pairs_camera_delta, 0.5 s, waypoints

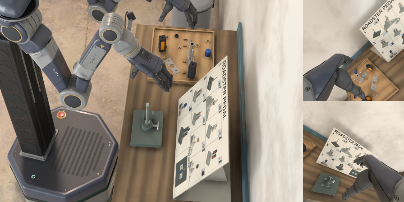R -2 -69 1592, -2 61 79, 97 21 -14, 96, tips 15 -12 123, 21 106 124, 4 106 125, -13 107 122, -28 104 102. L 92 -285 1827, -2 61 79, -97 -21 14, 96, tips 15 12 123, 21 -106 124, 4 -106 125, -13 -107 122, -28 -104 102. Base. Camera 1524, 1 -61 -79

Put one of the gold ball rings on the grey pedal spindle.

R: position x=-2 y=-4 z=+1 rotation rx=-0.2 ry=+0.1 rz=-0.1 | L: position x=-2 y=-3 z=+2 rotation rx=-0.2 ry=+0.2 rz=-0.1 | base forward=-1 left=+0 turn_left=+0.0
